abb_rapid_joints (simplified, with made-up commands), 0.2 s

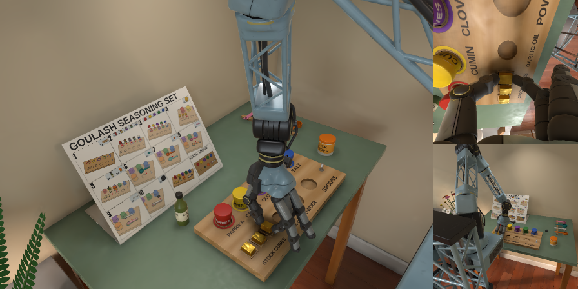R joints -36 46 -37 133 70 37 114, 482 65 52, -12 15 -98, -99 -9 11, 24, tips 0 -25 176, 30 104 173, 0 23 178, -30 95 176. Torso joints 645. Camera 166 518 686, 60 -55 -58, -70 -72 -5
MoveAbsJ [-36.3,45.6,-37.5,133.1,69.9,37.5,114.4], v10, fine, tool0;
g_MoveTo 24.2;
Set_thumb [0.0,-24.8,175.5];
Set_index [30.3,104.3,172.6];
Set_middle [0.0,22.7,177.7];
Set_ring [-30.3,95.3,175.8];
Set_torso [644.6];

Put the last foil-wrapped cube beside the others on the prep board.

MoveAbsJ [-40.1,45.0,-37.7,134.9,72.6,31.4,115.1], v80, fine, tool0;
g_MoveTo 23.2;
Set_thumb [0.0,-25.8,175.5];
Set_index [30.3,105.3,172.6];
Set_middle [0.0,23.7,177.7];
Set_ring [-30.3,94.9,176.0];
